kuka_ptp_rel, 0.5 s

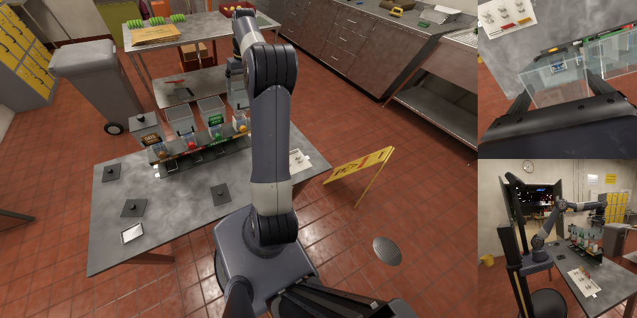R joints 16 43 43 3 99 -16, 586 -137 344, -9 7 -99, -1 100 8, 100. Torso joints 558. Base. Head -24 56. Camera 7 125 751, 51 -22 -83, -40 -92 0

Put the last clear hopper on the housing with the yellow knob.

PTP_REL {A1 -0.19, A2 0.09, A3 1.67, A4 -0.12, A5 -1.70, A6 -0.28}
GRIP(96.0)
